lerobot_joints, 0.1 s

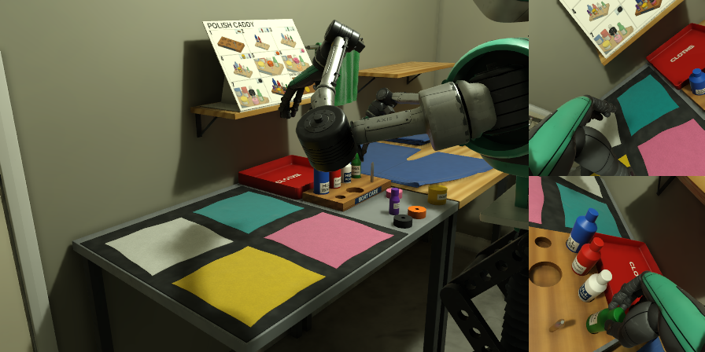R joints 70 33 -48 29 89 -65 -63, 654 -358 911, 0 0 -100, 72 69 0, 14, tips 16 30 124, 21 58 125, 4 60 125, -12 54 121, -28 56 109. L joints 73 30 -50 107 45 -103 53, 522 85 1136, 0 0 -100, -100 0 0, 96, tips 15 12 123, 21 -106 124, 4 -106 125, -13 -107 122, -28 -104 102. Torso joints 311. Base. Camera -217 1057 1365, 65 -70 -30, -74 -67 -3
{"right_j1.pos": 70.0, "right_j2.pos": 32.8, "right_j3.pos": -48.3, "right_j4.pos": 28.7, "right_j5.pos": 88.7, "right_j6.pos": -65.3, "right_j7.pos": -62.6, "right_grip.pos": 15, "right_thumb_x.pos": 15.7, "right_thumb_y.pos": 30.2, "right_thumb_z.pos": 124.3, "right_index_x.pos": 21.4, "right_index_y.pos": 58.5, "right_index_z.pos": 125.3, "right_middle_x.pos": 3.7, "right_middle_y.pos": 60.3, "right_middle_z.pos": 125.4, "right_ring_x.pos": -12.5, "right_ring_y.pos": 53.9, "right_ring_z.pos": 121.3, "right_little_x.pos": -27.6, "right_little_y.pos": 55.7, "right_little_z.pos": 109.1, "left_j1.pos": 73.3, "left_j2.pos": 29.8, "left_j3.pos": -50.0, "left_j4.pos": 106.6, "left_j5.pos": 44.5, "left_j6.pos": -103.5, "left_j7.pos": 53.2, "left_grip.pos": 100, "left_thumb_x.pos": 15.1, "left_thumb_y.pos": 12.0, "left_thumb_z.pos": 123.1, "left_index_x.pos": 21.1, "left_index_y.pos": -105.7, "left_index_z.pos": 124.2, "left_middle_x.pos": 4.0, "left_middle_y.pos": -106.2, "left_middle_z.pos": 125.3, "left_ring_x.pos": -12.5, "left_ring_y.pos": -106.9, "left_ring_z.pos": 121.6, "left_little_x.pos": -28.1, "left_little_y.pos": -104.4, "left_little_z.pos": 102.2, "t1.pos": 310.8, "forward.pos": 0.0, "left.pos": 0.0, "turn_left.pos": 0.0}

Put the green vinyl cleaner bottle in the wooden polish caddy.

{"right_j1.pos": 69.9, "right_j2.pos": 32.6, "right_j3.pos": -48.3, "right_j4.pos": 28.4, "right_j5.pos": 88.7, "right_j6.pos": -65.1, "right_j7.pos": -62.9, "right_grip.pos": 0, "right_thumb_x.pos": 16.4, "right_thumb_y.pos": 46.0, "right_thumb_z.pos": 119.4, "right_index_x.pos": 20.7, "right_index_y.pos": 49.9, "right_index_z.pos": 121.5, "right_middle_x.pos": 4.8, "right_middle_y.pos": 52.5, "right_middle_z.pos": 122.6, "right_ring_x.pos": -12.5, "right_ring_y.pos": 53.9, "right_ring_z.pos": 121.3, "right_little_x.pos": -27.5, "right_little_y.pos": 55.6, "right_little_z.pos": 109.1, "left_j1.pos": 73.3, "left_j2.pos": 29.8, "left_j3.pos": -49.9, "left_j4.pos": 106.6, "left_j5.pos": 44.5, "left_j6.pos": -103.5, "left_j7.pos": 53.2, "left_grip.pos": 100, "left_thumb_x.pos": 15.1, "left_thumb_y.pos": 12.0, "left_thumb_z.pos": 123.1, "left_index_x.pos": 21.1, "left_index_y.pos": -105.7, "left_index_z.pos": 124.2, "left_middle_x.pos": 4.0, "left_middle_y.pos": -106.2, "left_middle_z.pos": 125.3, "left_ring_x.pos": -12.5, "left_ring_y.pos": -106.9, "left_ring_z.pos": 121.6, "left_little_x.pos": -28.1, "left_little_y.pos": -104.4, "left_little_z.pos": 102.2, "t1.pos": 310.8, "forward.pos": 0.0, "left.pos": 0.0, "turn_left.pos": 0.0}
